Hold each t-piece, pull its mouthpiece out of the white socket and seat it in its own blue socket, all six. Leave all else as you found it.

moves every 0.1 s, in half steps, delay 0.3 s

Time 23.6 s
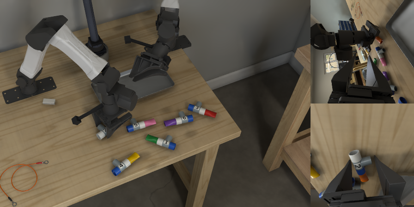C552 R473839475502600505431498572064 L497796506454538420533591525034

R500474498
R511452498500504500500
R525438499498508500500
R553436501498516502500
R578448508498524502500
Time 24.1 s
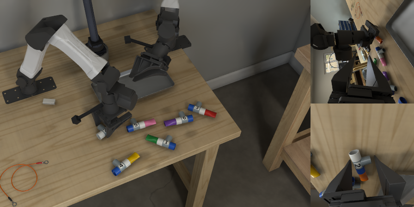C552 R473837475502600505431498572064 L497796506454538420533591525034

R594462518498532502500
R598472529498536502500
R584486530498532502500
R562500527499526504500
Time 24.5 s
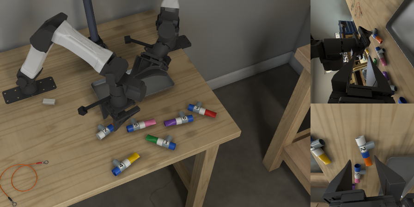C552 R485826476503600503439499579064 L497796506454538420533591525034

R535512520499516504500
R516518510501508504500
R503516505501504504500
R500512502
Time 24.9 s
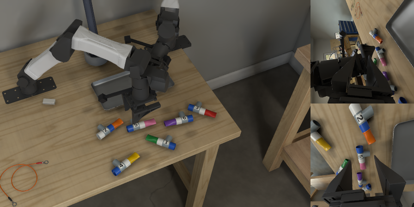C552 R498823481503600502454500589064 L497796506454538420533591525034

hold
R500506500500500502500
hold
hold
